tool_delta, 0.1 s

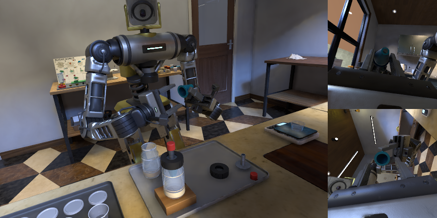R 22 188 668, 73 -17 66, 27 96 -5, 63. L 66 180 709, -58 -64 -51, -67 2 74, 38. Base. Camera 429, -3 33 95, 100 8 0

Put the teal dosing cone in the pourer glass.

R499500515500500500495 L500500500500500500497 B500500500
